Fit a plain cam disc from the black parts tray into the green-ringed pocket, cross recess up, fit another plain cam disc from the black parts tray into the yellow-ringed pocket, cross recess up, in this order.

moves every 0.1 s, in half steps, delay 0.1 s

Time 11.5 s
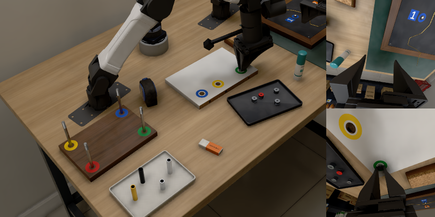C544 R543703497514599507476497597024 L599679524500600499567501574075

hold
hold
hold
hold
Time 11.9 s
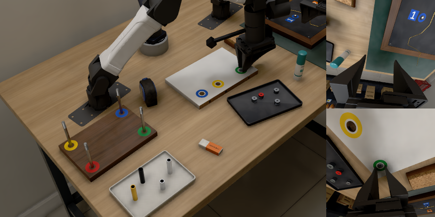C544 R543703497509599506476496597022 L599679524500600499567501574075

hold
R496502499499498502500
hold
hold
R494482493500510506509
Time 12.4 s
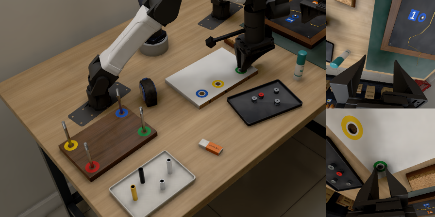C544 R542703497508599506476496597022 L599679524500600499567501574075

R491462484503518512500
R493452450504522514500
R493456411503522518500
R494474377503522518500
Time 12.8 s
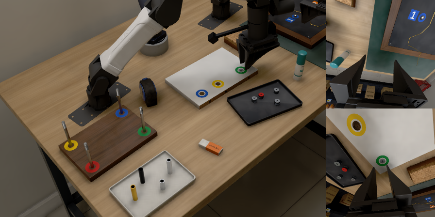C544 R544697494509599507482495598031 L599679524500600499567501574075

R499488366502522514500
R500502376502524508500
R502510400503526503500
R501514427503522503500
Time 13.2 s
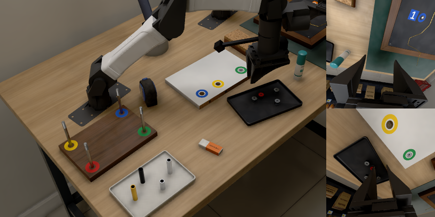C544 R546695473505600506497494600031 L599679524500600499567501574075

R500516452503518503500
R505516472
R509514485502510501500
R509512494
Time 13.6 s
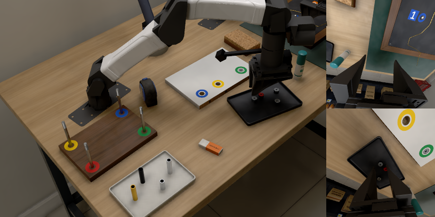C544 R546697465504600506505494600031 L599679524500600499567501574075

hold
hold
R499504502
hold
